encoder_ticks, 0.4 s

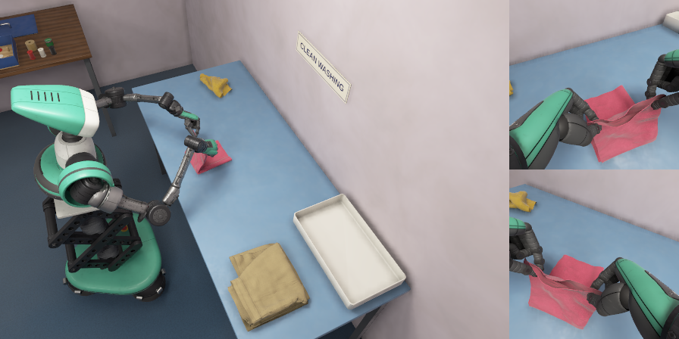R joints 55 21 -29 98 44 -90 42, 579 -58 934, -16 39 -91, 99 9 -14, 0, tips 15 42 123, 17 53 125, 6 45 63, -10 43 56, -22 41 51. L joints 71 40 -55 105 55 -76 69, 570 67 934, -8 -42 -90, -99 -9 13, 0, tips 16 -43 123, 16 -54 125, 6 -45 62, -10 -43 56, -22 -42 51. Torso joints 206. Base. Camera 243 -1275 2320, 28 57 -77, 91 -42 2
2677,2286,1719,3163,2553,1028,2531,0,15,42,123,17,53,125,6,45,63,-10,43,56,-22,41,51,2852,2504,1423,3240,2678,1180,2830,0,16,-43,123,16,-54,125,6,-45,62,-10,-43,56,-22,-42,51,206,0,0,2048

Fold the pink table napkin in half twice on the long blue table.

2633,2311,1730,3255,2557,1000,2566,0,20,71,107,23,22,106,6,45,63,-10,43,55,-21,41,51,2829,2537,1431,3324,2673,1159,2874,0,20,-72,107,23,-22,107,6,-45,63,-11,-43,55,-21,-41,51,206,29,1,2048
